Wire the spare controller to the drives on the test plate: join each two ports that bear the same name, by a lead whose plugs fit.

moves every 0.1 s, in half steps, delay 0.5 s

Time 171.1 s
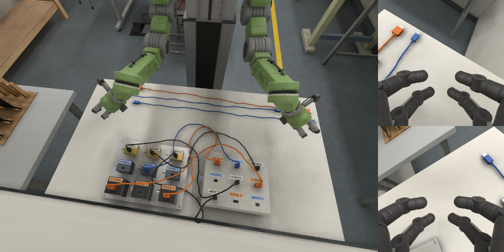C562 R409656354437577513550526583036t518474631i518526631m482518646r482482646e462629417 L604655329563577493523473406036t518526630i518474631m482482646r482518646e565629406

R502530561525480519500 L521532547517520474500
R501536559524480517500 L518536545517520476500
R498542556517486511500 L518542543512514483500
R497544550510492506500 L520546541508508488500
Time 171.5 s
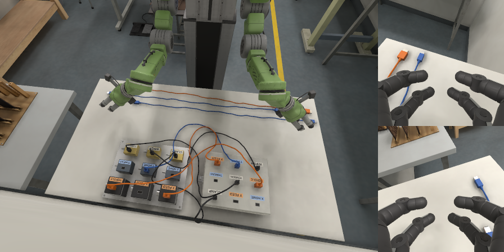C562 R409659367425565515533516593036t518474631i518526631m482518646r482482646e465635431 L610659339575566492504484401036t518526630i518474631m482482646r482518646e565634417

R498538537 L515540531
R499528525 L509530521
R499520515 L505518511
R499512506 L503510505
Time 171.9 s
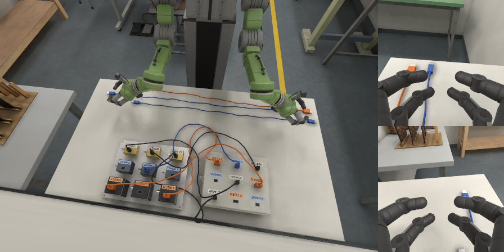C562 R408667381415551513516502599036t518474631i518526631m482518646r482482646e468640450 L615667349584552487486498401036t518526630i518474631m482482646r482518646e566640434

hold
hold
hold
B500504500
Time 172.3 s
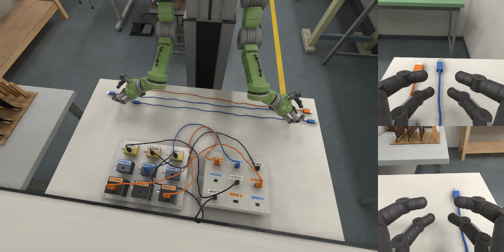C562 R408674387414550513515500599036t518474631i518526631m482518646r482482646e469641456 L617674354586550487485500401036t518526630i518474631m482482646r482518646e566641439

B500516500
B500530499
R510494500500500502500 B500540499
B500542500
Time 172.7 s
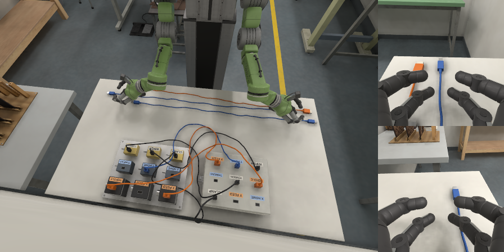C562 R408674387414550513515500599036t518474631i518526631m482518646r482482646e469642456 L617675354586550487485500401036t518526630i518474631m482482646r482518646e566641440

R506496501 B500534500
B500518500
hold
hold
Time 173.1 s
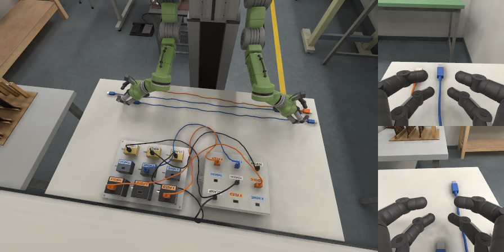C562 R418675386415550513515500599036t518474631i518526631m482518646r482482646e479641454 L627674353586550486484500401036t518526630i518474631m482482646r482518646e577641438

hold
hold
L513506501
hold
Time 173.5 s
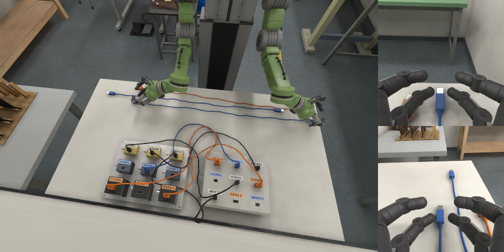C562 R430674384414549513515500599036t518474631i518526631m482518646r482482646e489642453 L639676351585551487485500401036t518526630i518474631m482482646r482518646e587641437

hold
hold
hold
R494520501 L492502502
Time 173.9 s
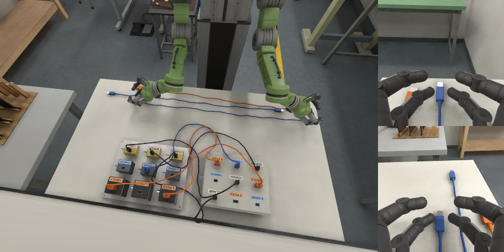C562 R426675385415550513515500599036t518474631i518526631m482518646r482482646e488642453 L636674351586550486484500401036t518526630i518474631m482482646r482518646e586641437

R494536499500502500500 L492508502
R498534498 L495518503
R500524500 L498524502
R500514502 L500522500
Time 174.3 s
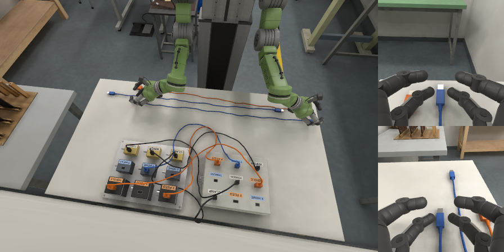C562 R428674385414550513515500599036t518474631i518526631m482518646r482482646e489642453 L637675351585550487485500401036t518526630i518474631m482482646r482518646e586641437

L500518500
R500500502 L500512502
R500500502
hold
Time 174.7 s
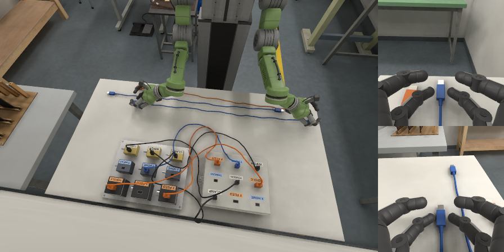C562 R427681384414550514516500599036t518474631i518526631m482518646r482482646e488643452 L636678352586550487485500401036t518526630i518474631m482482646r482518646e586642437

L500500502
hold
hold
hold
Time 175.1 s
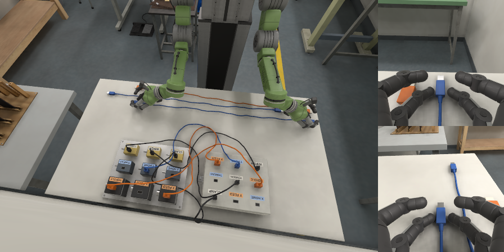C562 R427682384414550514516500599036t518474631i518526631m482518646r482482646e488643452 L636681351586550487485500401036t518526630i518474631m482482646r482518646e586643436

hold
hold
R502500500
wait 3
Lm500519494r500481494
Rr500500501
Lm500518493r500482493
Lm500523489r500477490
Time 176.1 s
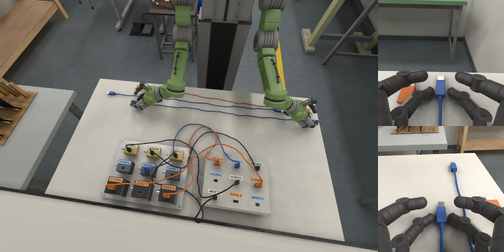C562 R427682384414550514516500599036t518474631i518526631m482518646r482482646e488643452 L636681351585550487484500401036t518526630i518474631m482482646r482518646e586643436

hold
Rr500499500
Rr500499499
hold
Rr500499499
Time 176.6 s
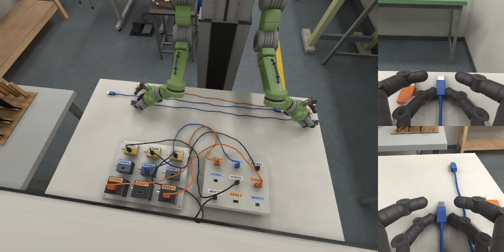C562 R427682384414550514516500599035t518475631i518526631m482518646r482482647e488643452 L636681351585550487485500401036t518526630i518474631m482487646r482514646e586643436

Rr500499499
Rm500499501r500499500
Rr500500501
Rm500501501r500509501
Rm500491500r500520494
Rm500476491r500521492
Rm500477490r500523487
Rr500524487
